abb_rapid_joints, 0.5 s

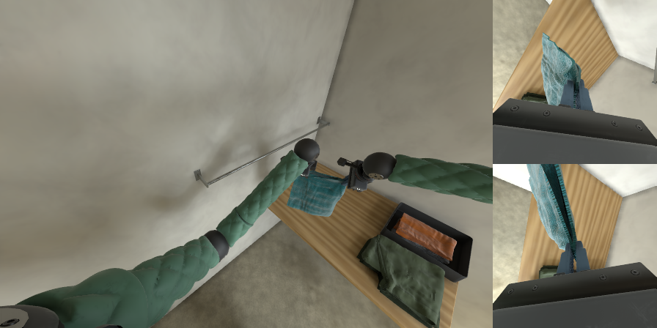R joints 99 67 -112 124 56 -58 -11, 728 -339 1200, 52 5 -85, 84 -21 51, 7. L joints 38 -4 -40 103 12 -105 121, 770 -170 1201, 47 -19 -86, 84 -21 50, 6. Torso joints 932. Base. Head 9 37. Camera 147 9 1705, 78 12 -61, 15 -99 0
T_ROB_R: MoveAbsJ [98.7,67.3,-112.2,123.5,55.7,-58.4,-11.0], vmax, fine, tool0;
T_ROB_R: g_MoveTo 6.8;
T_ROB_L: MoveAbsJ [37.8,-4.0,-39.5,103.0,11.7,-105.0,121.1], vmax, fine, tool0;
T_ROB_L: g_MoveTo 6.3;
Set_torso [931.9];
Set_base [0.0,0.0,0.0];
Set_head [8.6,37.2];

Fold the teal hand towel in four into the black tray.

T_ROB_R: MoveAbsJ [98.6,67.4,-112.3,123.3,55.8,-58.2,-11.3], vmax, fine, tool0;
T_ROB_R: g_MoveTo 7.7;
T_ROB_L: MoveAbsJ [38.0,-4.1,-39.6,102.7,11.6,-105.2,121.2], vmax, fine, tool0;
T_ROB_L: g_MoveTo 4.2;
Set_base [38.1,-41.0,-4.6];
